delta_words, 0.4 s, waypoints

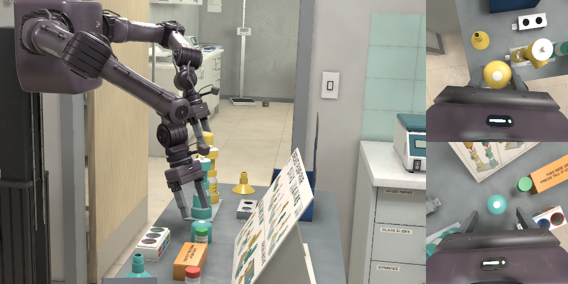R -32 523 1512, 32 93 -19, -51 0 -86, 86. L -12 429 1933, 34 93 -14, -38 0 -92, 55. Base. Camera 1471, 1 22 98, 100 -3 0

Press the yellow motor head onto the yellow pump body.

R right 0 L left 9 up 63 near 65 cw 8 close 8 B500500500
